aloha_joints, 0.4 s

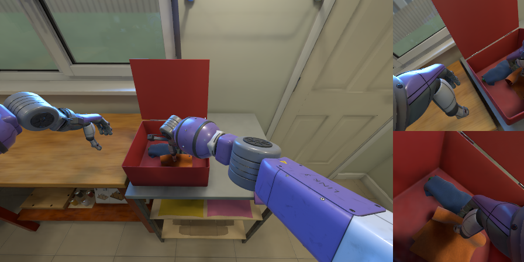R joints 71 -8 -83 42 49 -66 55, 510 96 889, -32 -1 -95, 95 2 -32, 0, tips 16 42 122, 21 57 125, 4 57 124, -12 52 122. L joints 76 75 -77 105 65 -51 38, 472 340 1055, 0 -8 -100, -100 1 0, 60, tips 15 -10 124, 21 -85 126, 4 -84 125, -13 -85 121. Torso joints 541. Base. Head 0 42. Camera 86 0 1442, 74 0 -67, 0 -100 0
[1.319, 1.317, -1.337, 1.835, 1.139, -0.882, 0.659, 0.62, 0.015, -0.010, 0.124, 0.021, -0.085, 0.126, 0.004, -0.084, 0.125, -0.013, -0.085, 0.121, 1.235, -0.140, -1.454, 0.732, 0.863, -1.157, 0.952, 0.00, 0.016, 0.042, 0.122, 0.021, 0.057, 0.125, 0.004, 0.057, 0.124, -0.012, 0.052, 0.122, 0.541, 0.000, 0.000, 0.000, -0.001, 0.731]

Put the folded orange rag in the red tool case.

[1.319, 1.317, -1.337, 1.835, 1.139, -0.882, 0.659, 0.62, 0.015, -0.009, 0.124, 0.021, -0.084, 0.126, 0.004, -0.084, 0.125, -0.013, -0.085, 0.121, 1.227, -0.146, -1.463, 0.717, 0.839, -1.127, 0.961, 0.00, 0.017, 0.053, 0.118, 0.021, 0.047, 0.122, 0.004, 0.053, 0.123, -0.012, 0.053, 0.122, 0.541, 0.000, 0.000, 0.000, -0.001, 0.731]
